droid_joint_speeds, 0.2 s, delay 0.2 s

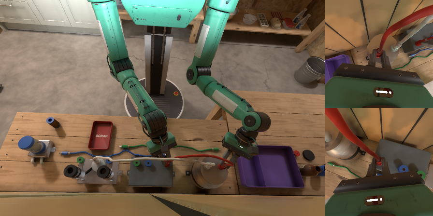R joints 23 -9 -26 84 2 -70 1, 675 46 139, 55 28 -78, 46 -89 1, 16. L joints 25 -8 22 96 13 -90 -47, 690 278 197, 56 -30 -77, -48 -88 -1, 16. Torso joints 807. Base. Camera 800 -24 880, -45 6 -89, -1 100 7

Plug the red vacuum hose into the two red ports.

[0.01, 0.00, 0.00, -0.03, 0.00, 0.02, 0.00, 1.00, 0.01, 0.01, -0.01, -0.04, -0.02, -0.01, 0.02, 1.00, 0.000, 0.000, 0.000, 0.00]
